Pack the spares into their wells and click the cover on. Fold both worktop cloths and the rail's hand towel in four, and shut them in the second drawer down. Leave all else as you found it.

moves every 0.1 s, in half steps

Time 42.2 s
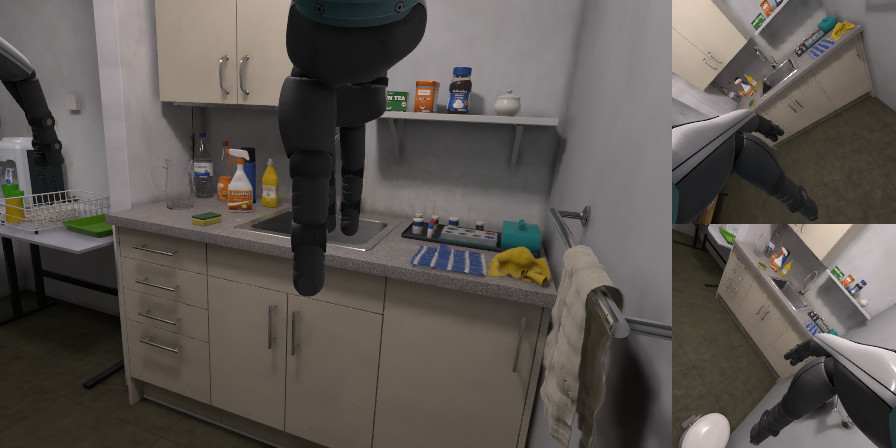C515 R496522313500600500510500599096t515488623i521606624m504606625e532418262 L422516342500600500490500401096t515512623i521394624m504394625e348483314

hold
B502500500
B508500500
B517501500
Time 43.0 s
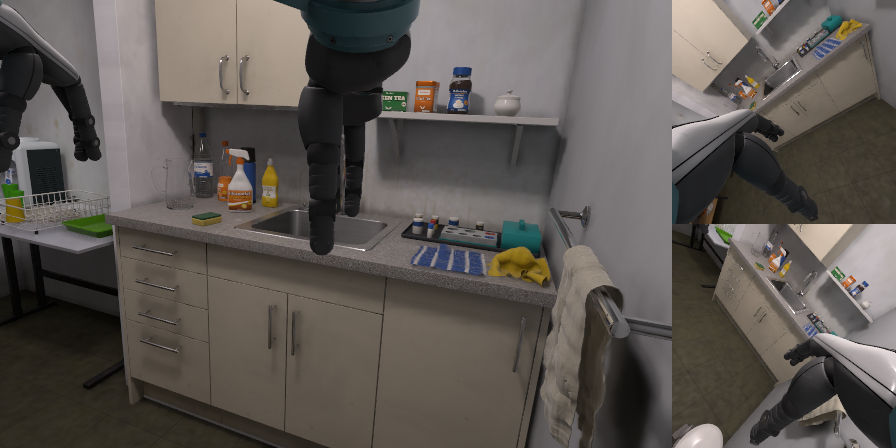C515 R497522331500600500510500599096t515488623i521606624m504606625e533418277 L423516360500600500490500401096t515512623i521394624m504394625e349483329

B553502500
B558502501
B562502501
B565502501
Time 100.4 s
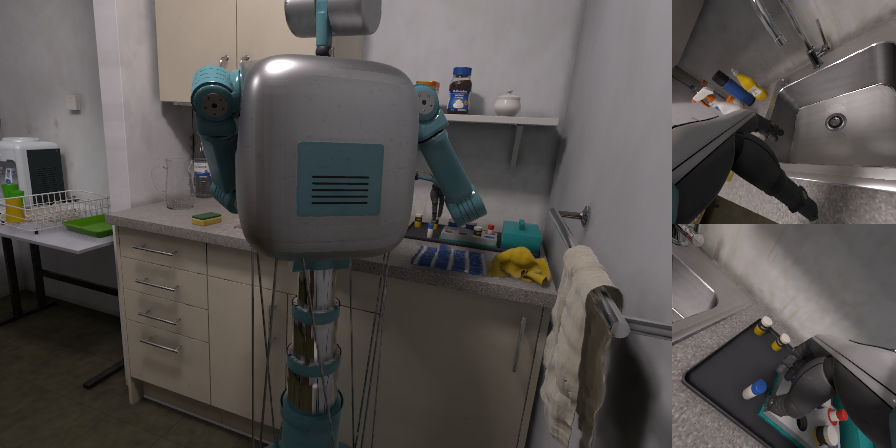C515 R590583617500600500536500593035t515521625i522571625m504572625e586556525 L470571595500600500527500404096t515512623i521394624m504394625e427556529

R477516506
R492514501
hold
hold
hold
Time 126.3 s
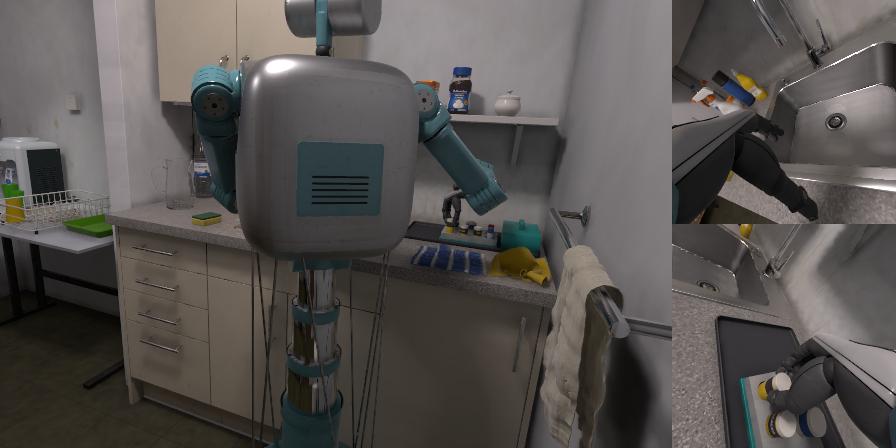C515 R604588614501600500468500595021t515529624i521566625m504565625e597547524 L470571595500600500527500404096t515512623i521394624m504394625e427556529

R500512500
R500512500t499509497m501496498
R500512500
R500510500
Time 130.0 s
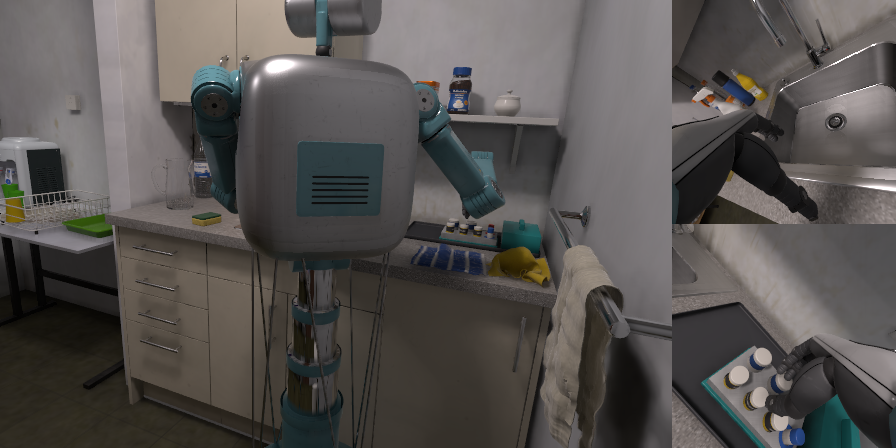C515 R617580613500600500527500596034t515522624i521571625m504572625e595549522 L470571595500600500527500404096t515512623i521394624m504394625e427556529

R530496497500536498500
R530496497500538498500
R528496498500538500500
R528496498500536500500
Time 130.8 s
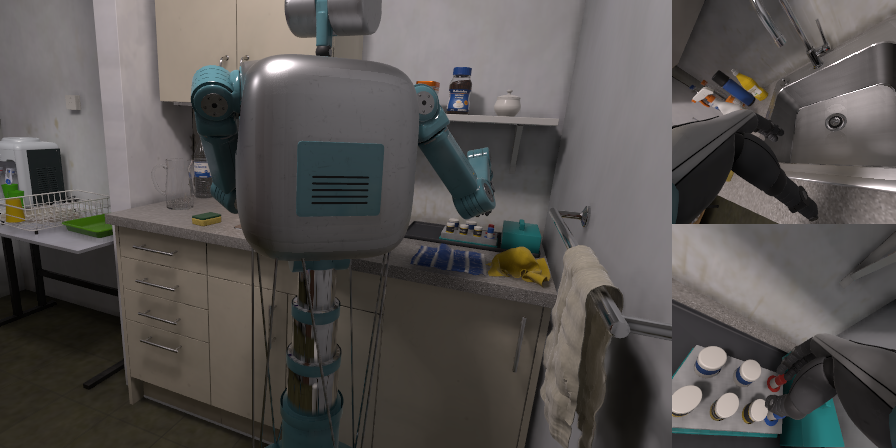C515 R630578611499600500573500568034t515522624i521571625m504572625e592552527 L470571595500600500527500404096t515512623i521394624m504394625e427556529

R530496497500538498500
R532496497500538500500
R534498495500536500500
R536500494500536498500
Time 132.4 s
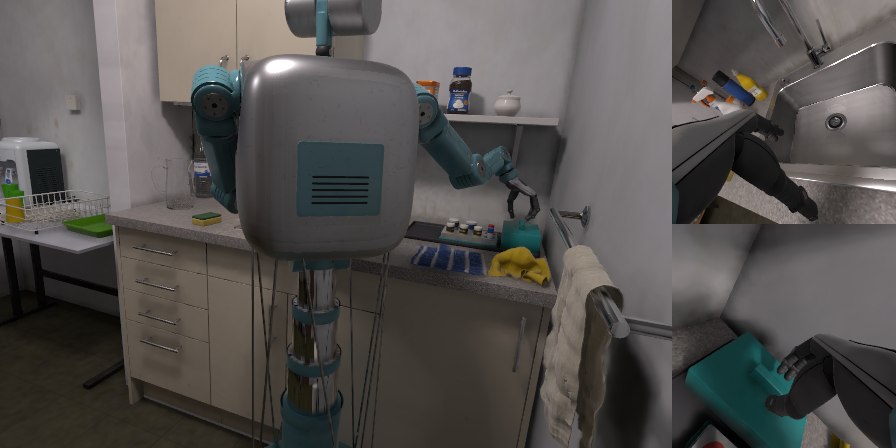C515 R663578607500600500595500469034t515522624i521571625m504572625e594537555 L470571595500600500527500404096t515512623i521394624m504394625e427556529

R518502497500516500500
R510500498
R504500499500504500500
hold
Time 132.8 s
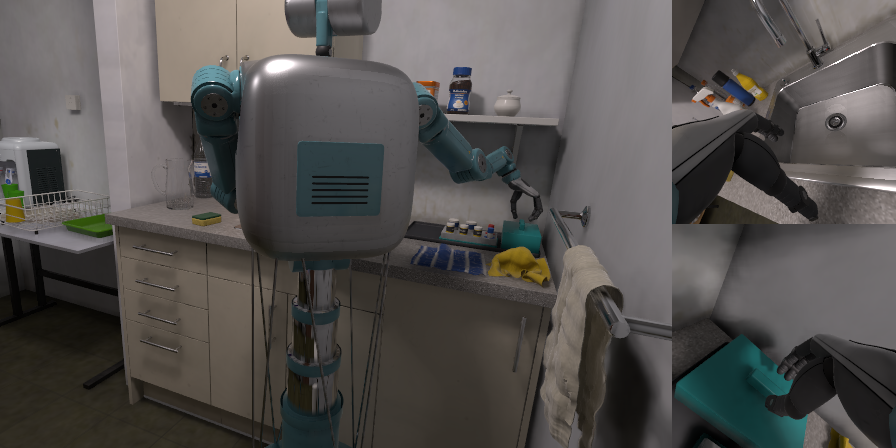C515 R665578606499600500593500463034t515522624i521571625m504572625e595533558 L470571595500600500527500404096t515512623i521394624m504394625e427556529

hold
R500508500t501501500
R500516500t501504500i500496500m500496500
R500524500500500498500
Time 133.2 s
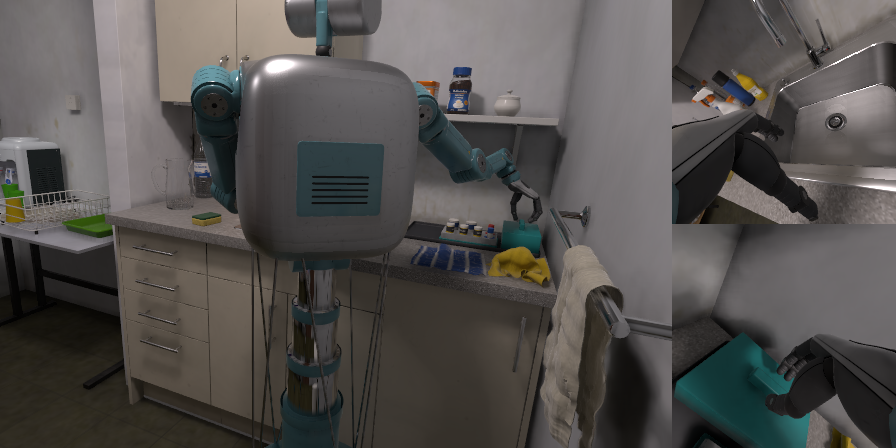C515 R665581606500600500593500463030t515524624i521569625m504570625e595533559 L470571595500600500527500404096t515512623i521394624m504394625e427556529

R500528500t500500501i500501500m500501500
R500526498t500504500i500499500m500499500
R502520500t500501500
Rt500503499m500499500
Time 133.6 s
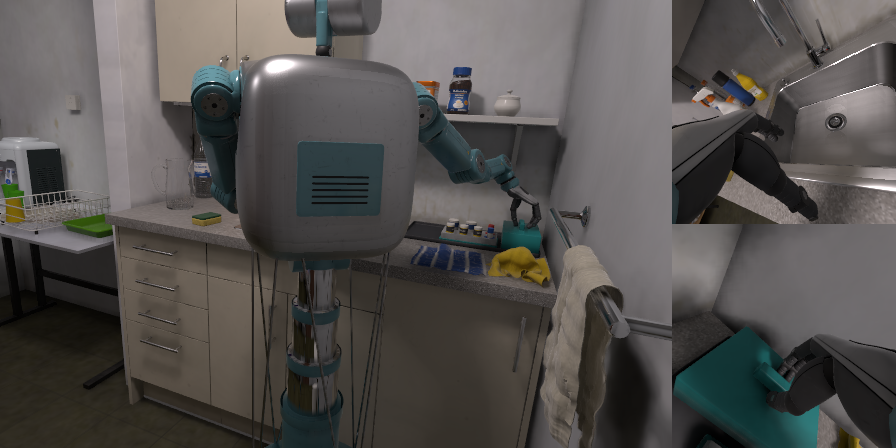C515 R665585606500600500593500463027t515527624i521568625m504569625e594533559 L470571595500600500527500404096t515512623i521394624m504394625e427556529

R500502500t500506499i500496500m500498500
Rt500501500i500501500m500501500
Rt500503500i500499500m500499500
Rt500500501i500498500m500498500
Rt500503500i500496500m500496500
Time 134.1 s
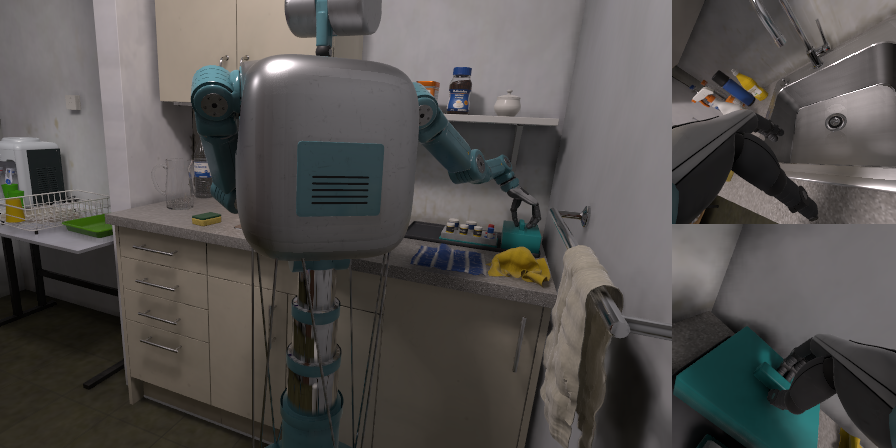C515 R665585606500600500593500463021t515530624i521566625m504567625e594533559 L470571595500600500527500404096t515512623i521394624m504394625e427556529

Rt500503500i500496500m500496500
Rt500504500i500496500m500496500
Rt500499500i500496500m500496500
Ri500496500m500496500
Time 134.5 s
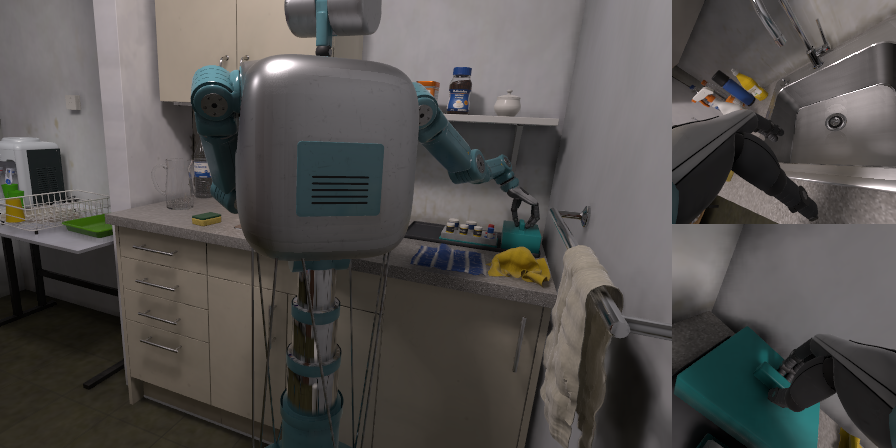C515 R665585606500600500593500463015t515531625i521561625m504562625e594533559 L470571595500600500527500404096t515512623i521394624m504394625e427556529

Ri500496500m500496500
Ri500501500m500496500
Rm500495500
Rt500507498i500495498m500499499
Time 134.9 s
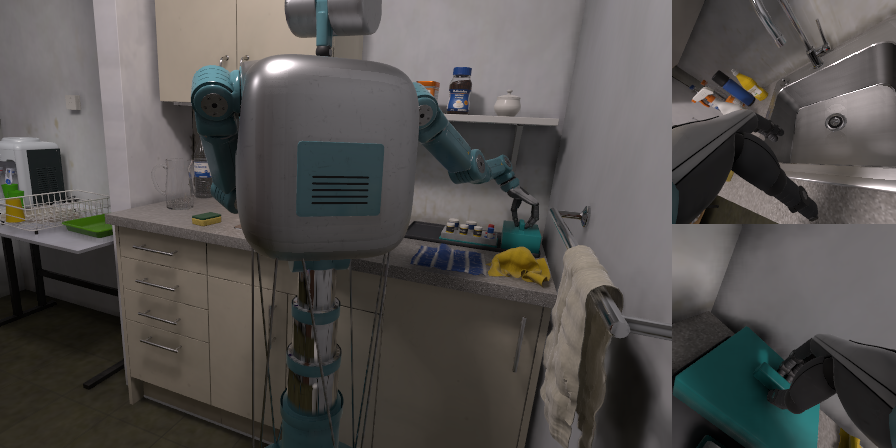C515 R665585606500600500593499463014t515530624i521560625m504558626e594533559 L470571595500600500527500404096t515512623i521394624m504394625e427556529

Rt501519494i499487496m500495497
Rt503529488i499481492m500492495
Rt503530487i499481492m500490495
hold
Ri499481492
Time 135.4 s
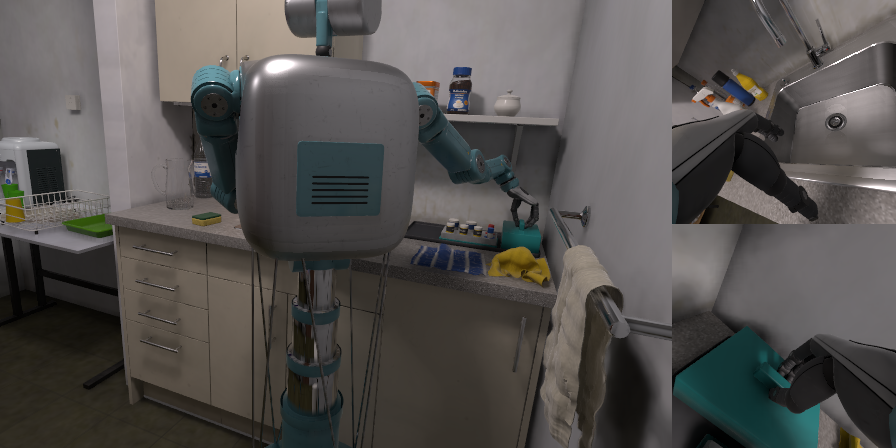C515 R665585606500600500593499463010t515533624i522557625m504558624e594533559 L470571595500600500527500404096t515512623i521394624m504394625e427556529

hold
hold
R500486500
R500470498
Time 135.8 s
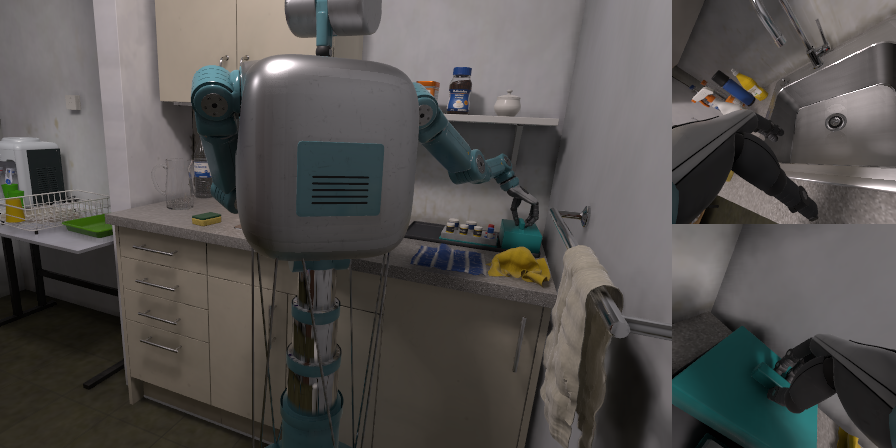C515 R665584606500600500593500463010t517532624i527556625m504558625e594533559 L470571595500600500527500404096t515512623i521394624m504394625e427556529

R494456485
R485448468500498500500
R481448458
R479450455t503531487i493482491
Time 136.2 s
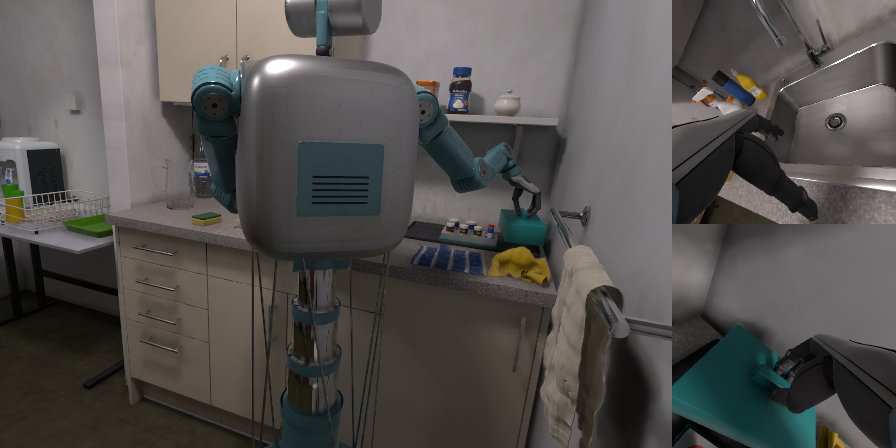C515 R662573600501600500593500464010t516532624i527555624m504559625e595539552 L470571595500600500527500404096t515512623i521394624m504394625e427556529

R477454455500498500500
R475456459500496500500
R464468479500488502500e499518468
R452480504500476502500
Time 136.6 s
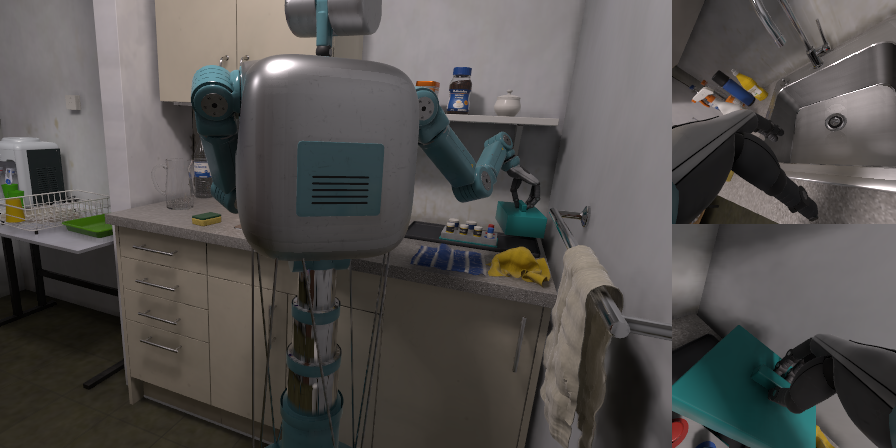C515 R655566593500600501595500470010t516532624i526555624m504559625e595544544 L470571595500600500527500404096t515512623i521394624m504394625e427556529

R449490520498470500500
R450496526498470500500t505531486i494481490m501490495
R452498528500470500500
R456500527500468500500
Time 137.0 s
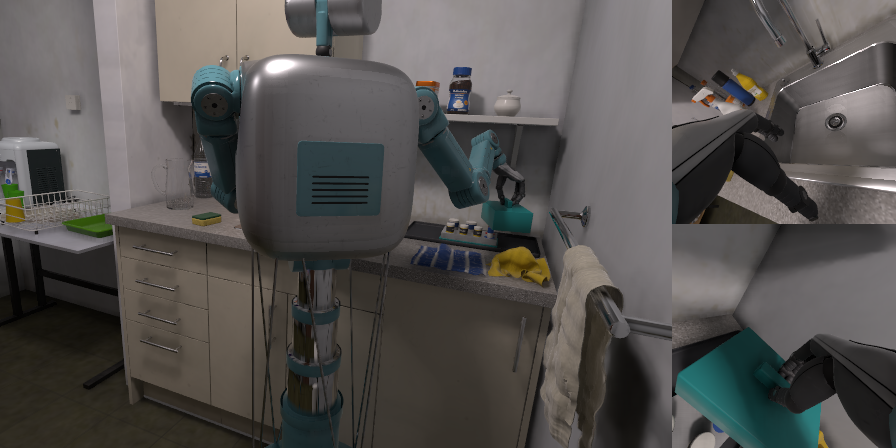C515 R645565599501600500600499492009t516532624i518557625m504557624e592548541 L470571595500600500527500404096t515512623i521394624m504394625e427556529

R459500525500468502500t505530487i500481492m501492497
R463500522500468502500
R469498519500468500500
R475498518500470500500t501529487i504480491m500495497
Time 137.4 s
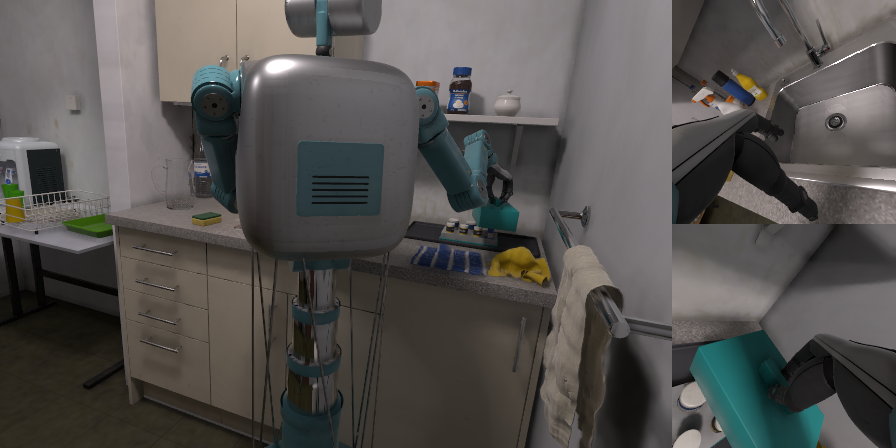C515 R637565604501600500599499516009t519533624i516558625m504556624e591550538 L470571595500600500527500404096t515512623i521394624m504394625e427556529

R478498516500470500500
R482498513500468500500t500529487i503478490
R484500513500468502500e509500482
R486500512500468502500
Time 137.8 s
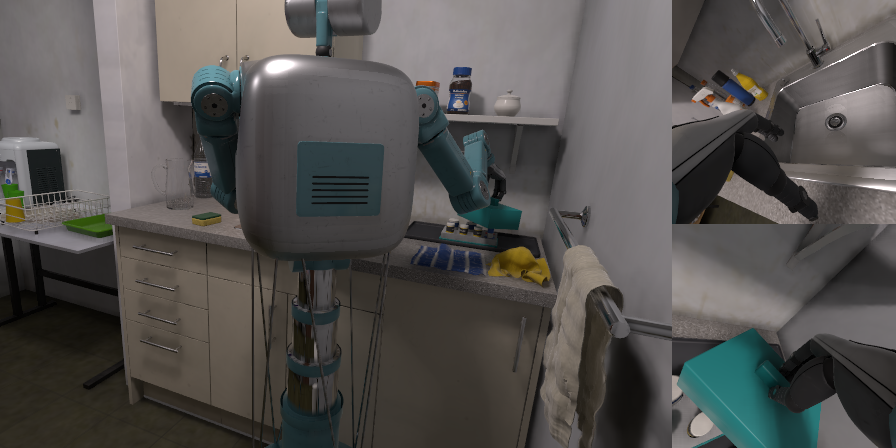C515 R633565607500600500592500539009t516534624i519559625m504558624e591551535 L470571595500600500527500404096t515512623i521394624m504394625e427556529

R486498512500470500500
R485498510500470500500t501528488m501492497
R485498510500468500500
R486500512500468500500
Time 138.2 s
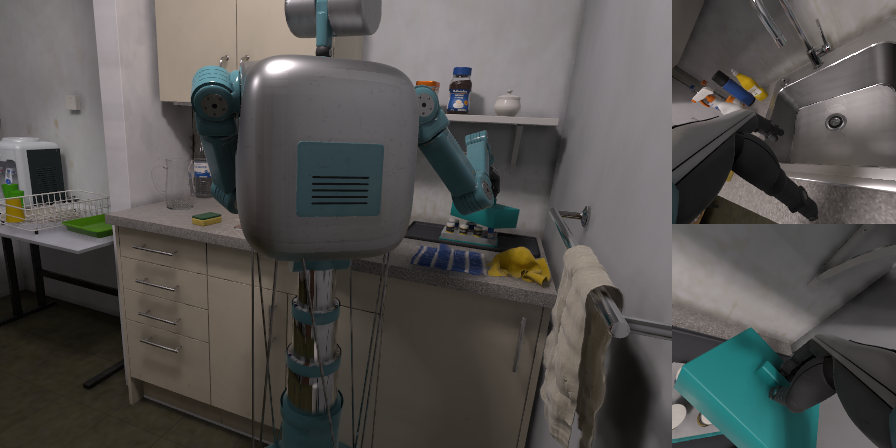C515 R630565609501600500581500559010t515533624i519558625m505558625e593550533 L470571595500600500527500404096t515512623i521394624m504394625e427556529

R486500512500470500500
R486498512500470500500
R485498510502468500500
R485500510500468502500
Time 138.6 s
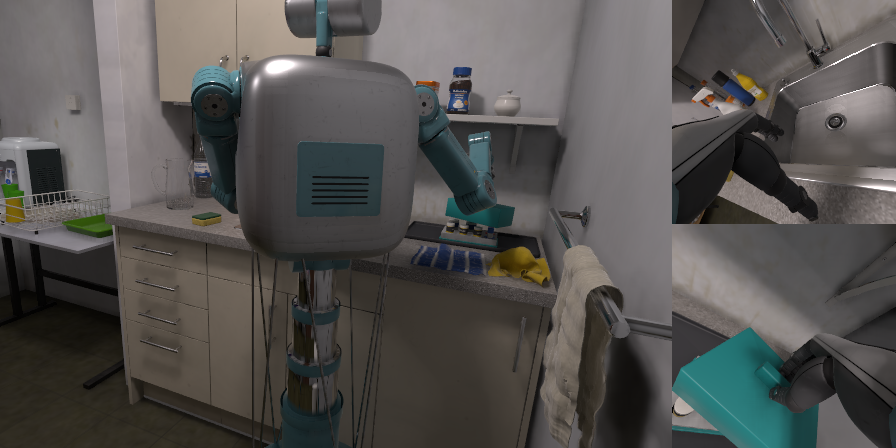C515 R628565612501600500567499574010t515533624i519558625m505558625e594550531 L470571595500600500527500404096t515512623i521394624m504394625e427556529

R486500512500470502500
R486498512500470500500
R485498510500468500500
R485498510500470500500
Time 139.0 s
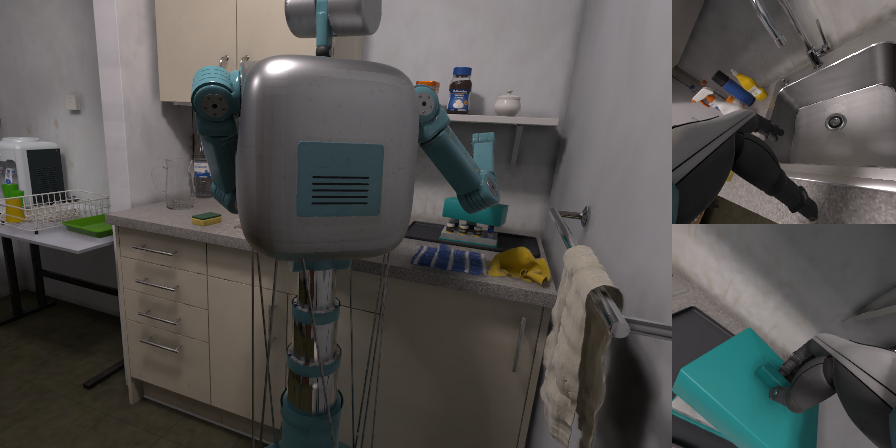C515 R624565614500600500546500589010t515533624i519558625m505558625e595548530 L470571595500600500527500404096t515512623i521394624m504394625e427556529

R489500510500476500500
R493498507500484500500
R496498503500492500500
hold
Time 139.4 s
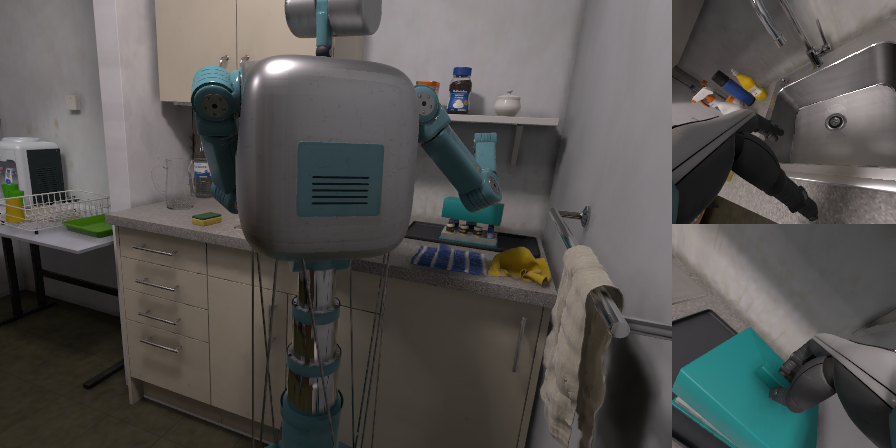C515 R623565616501600500537500593010t515533624i519558625m505558625e597547530 L470571595500600500527500404096t515512623i521394624m504394625e427556529

hold
R498504500504496497500
R496512501507494495500
R496520499507492495500
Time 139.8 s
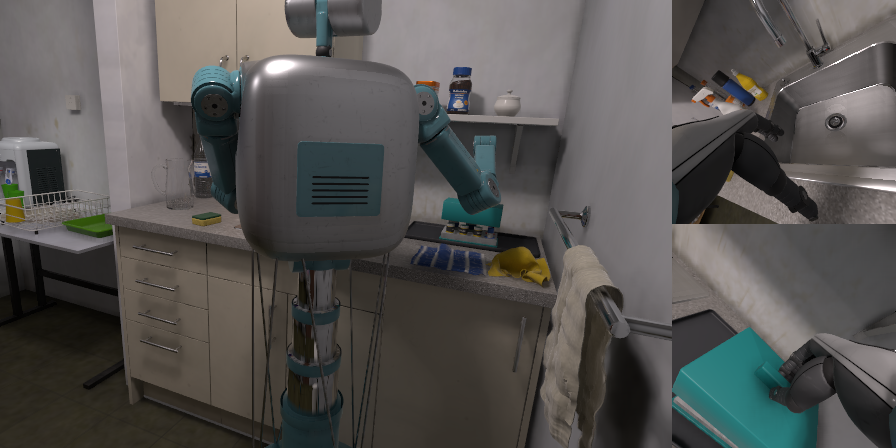C515 R622567616503600503534496594010t515533624i519558625m505558625e596549529 L470571595500600500527500404096t515512623i521394624m504394625e427556529

R496528499507494495500
R496532501
R498534500
R500532500
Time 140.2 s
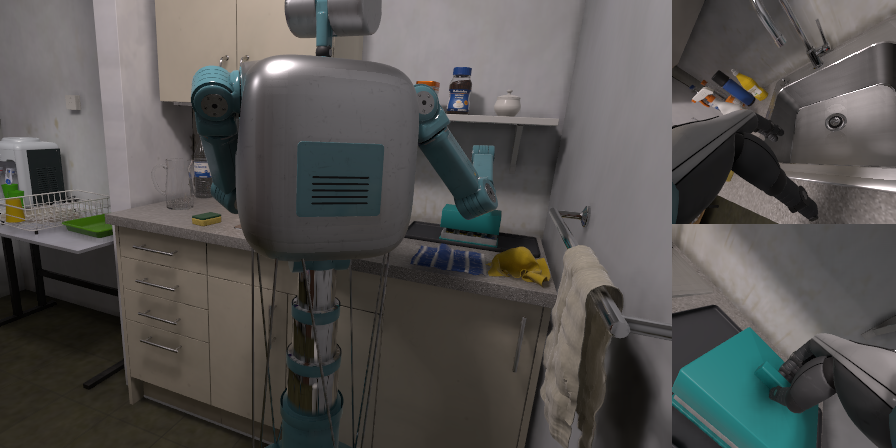C515 R622574616505600506532493595010t515533624i519558625m505558625e593552526 L470571595500600500527500404096t515512623i521394624m504394625e427556529

R500528498i500477489
R500516498
hold
Ri497480490m499491496
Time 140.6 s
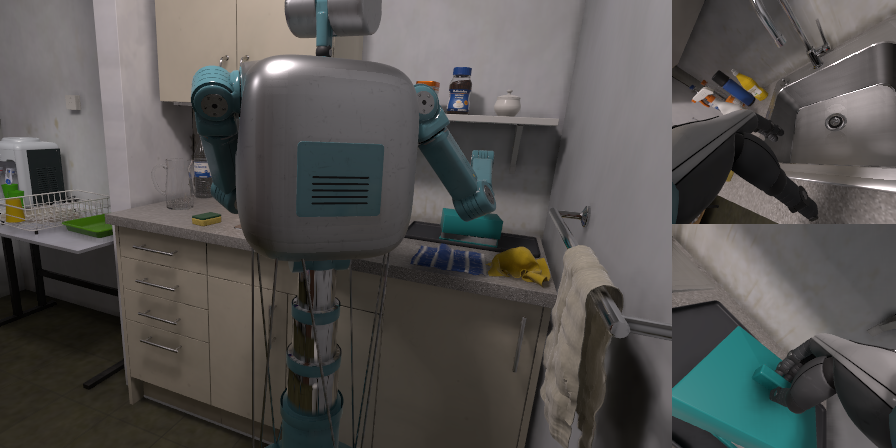C515 R622577616505600506532493595010t513533624i523556625m505559625e592553525 L470571595500600500527500404096t515512623i521394624m504394625e427556529

hold
hold
Rt506529488i502479490
hold
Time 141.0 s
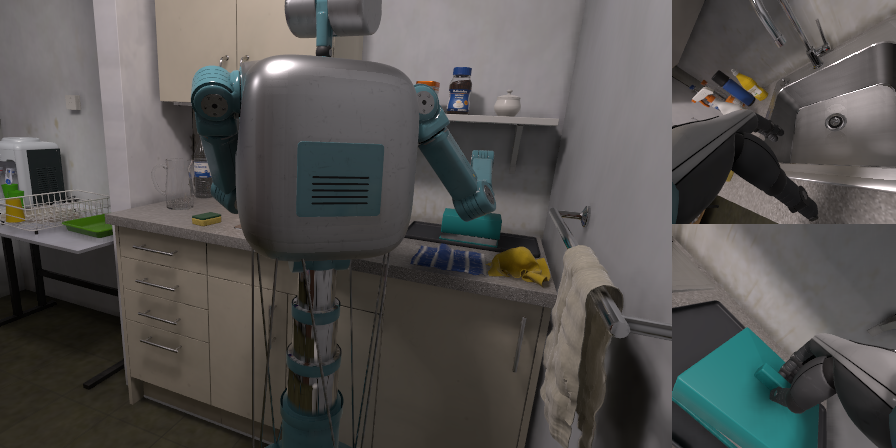C515 R622577616504600506532493595010t514533624i521557625m504558625e592553525 L470571595500600500527500404096t515512623i521394624m504394625e427556529

hold
hold
hold
hold
hold
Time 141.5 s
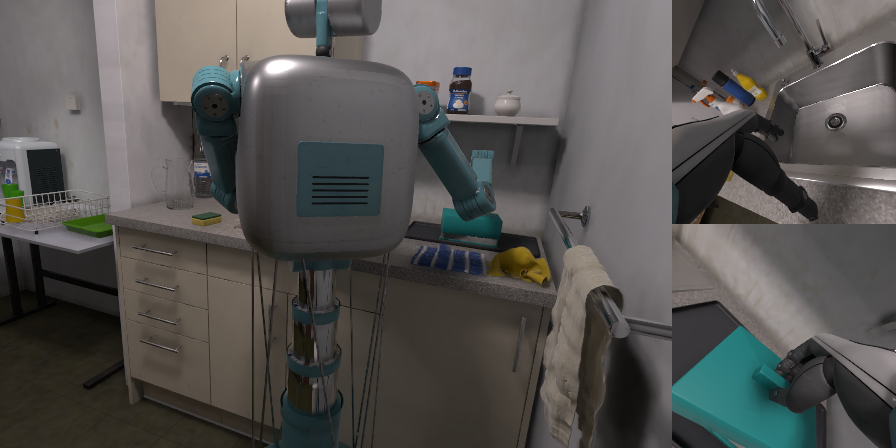C515 R622577616505600506532493595010t514532624i524556625m504559625e592553525 L470571595500600500527500404096t515512623i521394624m504394625e427556529

hold
hold
Rt506530487
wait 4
R500500500500502500500
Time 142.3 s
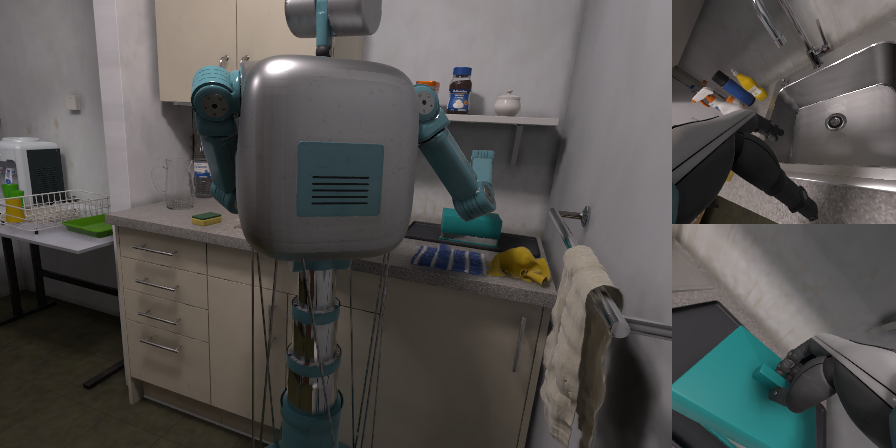C515 R622577616505600506532493595010t515532624i524556625m504559625e592553525 L470571595500600500527500404096t515512623i521394624m504394625e427556529

R500500502498506498500t505525490i496482491m500493497
R500498502498508498500t505522492i496484493m500494498
R500498502498510500500t505520493i496485493m500495498
R500498500498510500500t504519494i496486494
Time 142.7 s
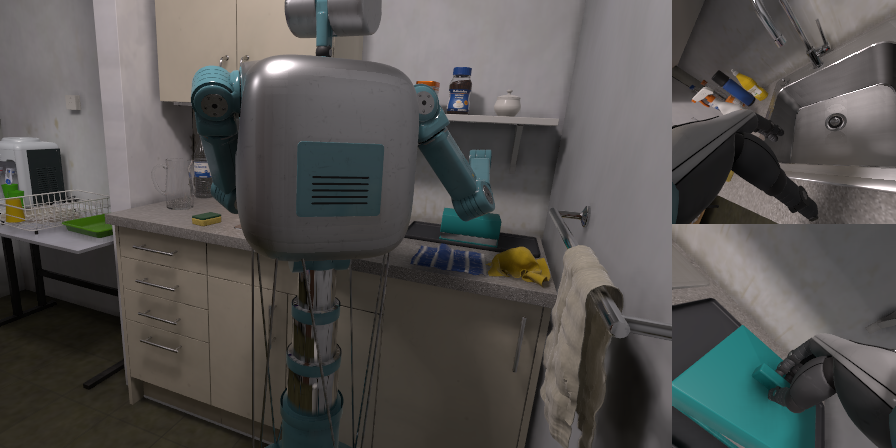C515 R622577616505600504537494593010t516532624i523557625m504559625e591553526 L470571595500600500527500404096t515512623i521394624m504394625e427556529

R502498500498508498500t504518494i497487494m500496498
R502498500498508498500t503517495m500497499
R500500500498508500500i499488495
Rt502516495m501499500
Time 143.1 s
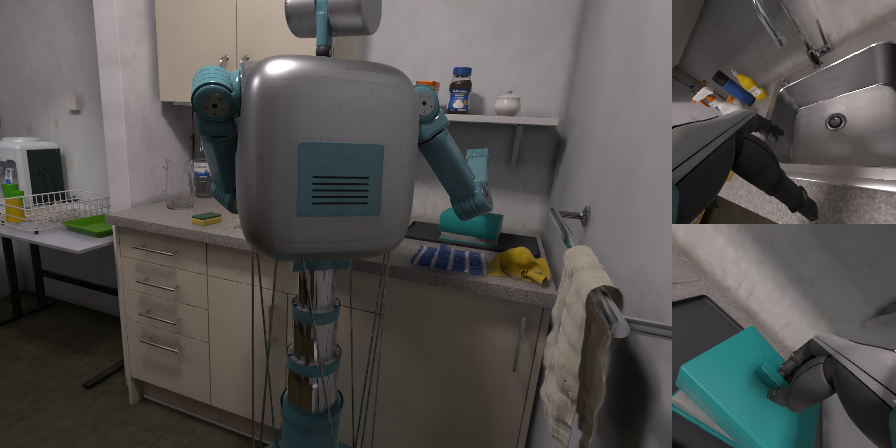C515 R622577616506600502542496590011t517532624i520557625m504558625e590553527 L470571595500600500527500404096t515512623i521394624m504394625e427556529

R500498500500502500500
Rt502515495i500488495
hold
hold
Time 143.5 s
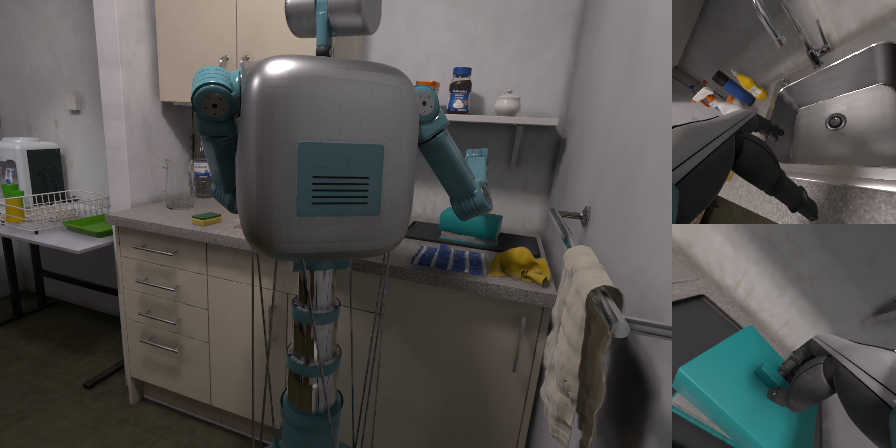C515 R622577616506600502543496590011t517532624i520558625m505558625e590553527 L470571595500600500527500404096t515512623i521394624m504394625e427556529

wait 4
Rt501514495
hold
hold
hold
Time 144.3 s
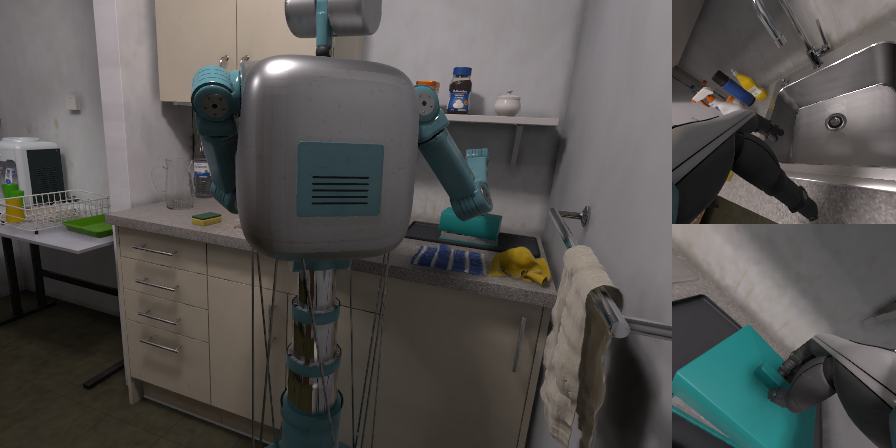C515 R622577616506600502543496590011t516532624i520557625m505558625e590553527 L470571595500600500527500404096t515512623i521394624m504394625e427556529

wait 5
Rt501514496
hold
hold
Ri500489496
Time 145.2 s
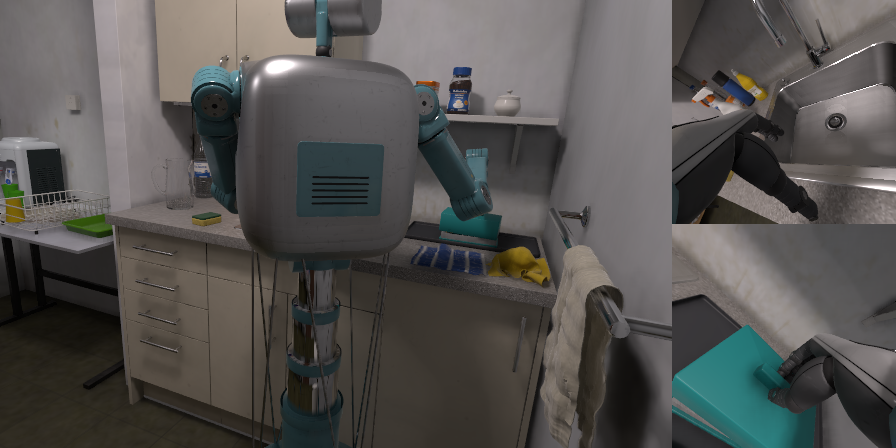C515 R622577616506600502543496590011t515531624i520557625m505558625e590553527 L470571595500600500527500404096t515512623i521394624m504394625e427556529

hold
hold
hold
hold
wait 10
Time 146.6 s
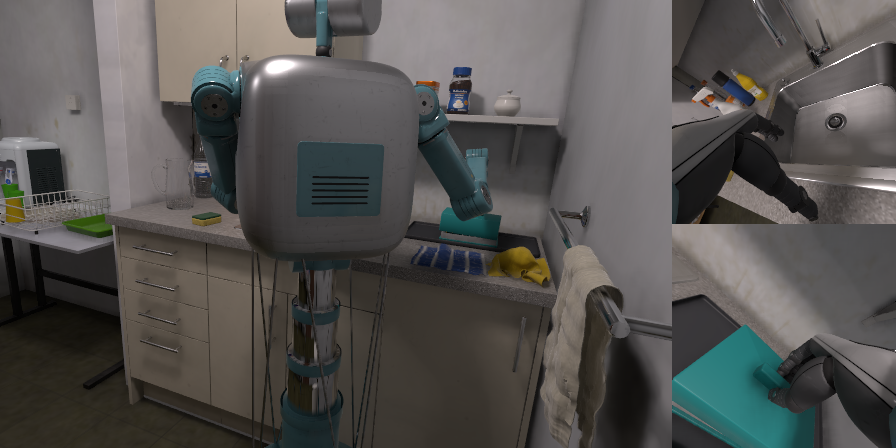C515 R622577616506600502543496590011t515532624i521557625m505559626e590553527 L470571595500600500527500404096t515512623i521394624m504394625e427556529

R498500500498496498500
R498502500497494496500
R500504500497496496500
R500504500
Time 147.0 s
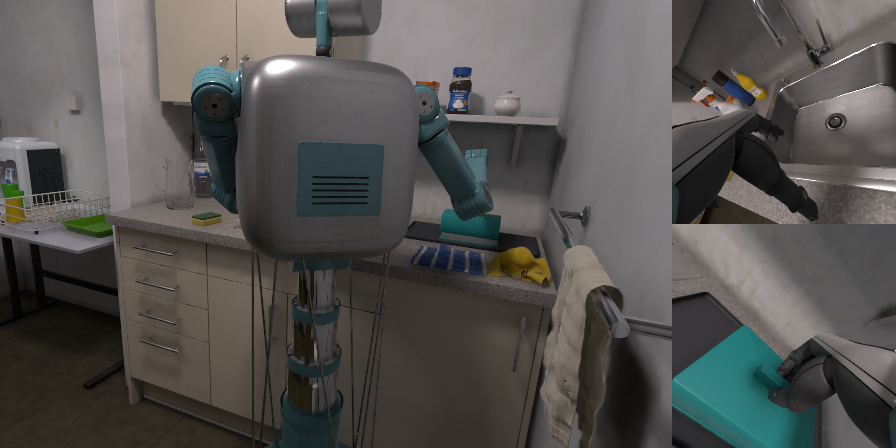C515 R622578616508600501541496591011t515532624i521557625m505559626e591553527 L470571595500600500527500404096t515512623i521394624m504394625e427556529

R500506500500498498500
R500510500
R500512500t503514496
R498510500
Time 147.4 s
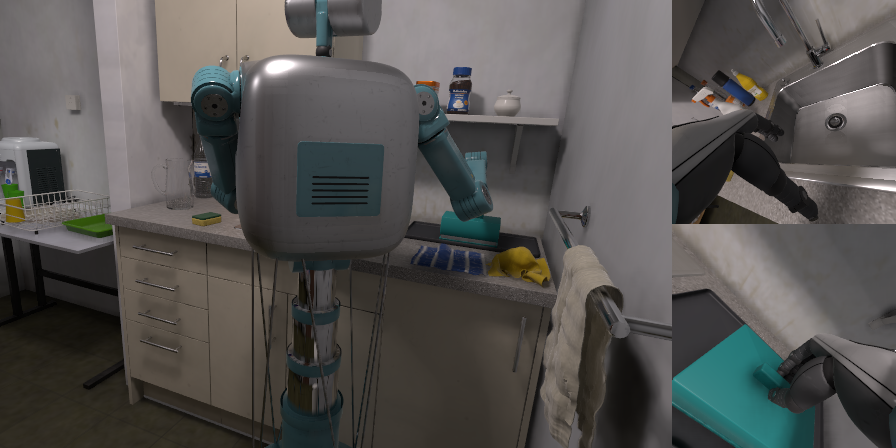C515 R622580616509600501540496592011t515532624i521557625m505559626e590553527 L470571595500600500527500404096t515512623i521394624m504394625e427556529

R498510500
R500508500
hold
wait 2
R500500500t503521493i499484493m500495498
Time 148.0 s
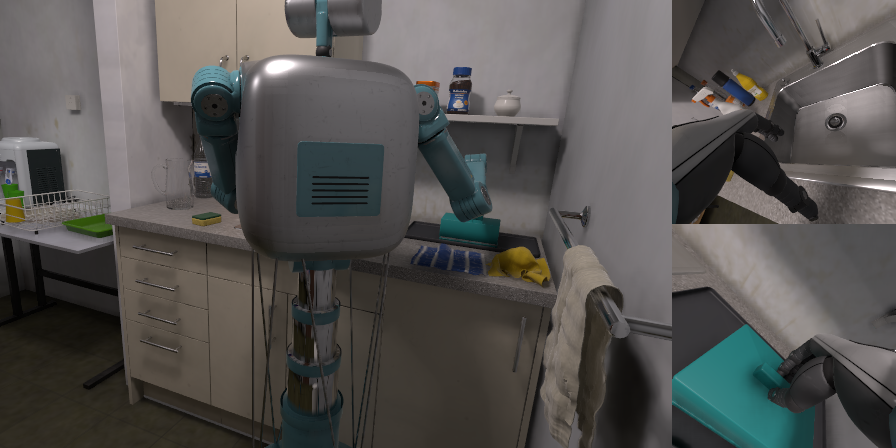C515 R622581616509600501540496592011t516532624i521557625m505559626e590554527 L470571595500600500527500404096t515512623i521394624m504394625e427556529

R500502500t504529488i498479490m500492496
R500506500t504530487
R500506500t504531487i496477489m500491496
R498506500
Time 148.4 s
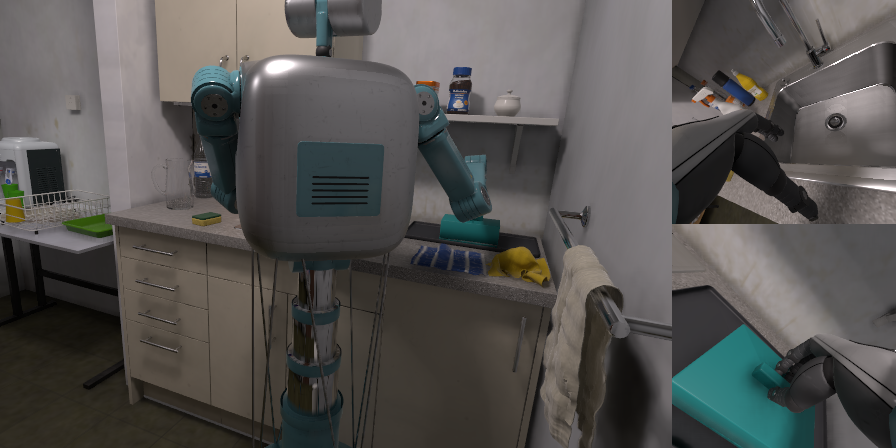C515 R623582616509600501540496592010t516532624i525556625m505558625e590554527 L470571595500600500527500404096t515512623i521394624m504394625e427556529

R498506500t504531487
R498508500
R500510500
R500514498
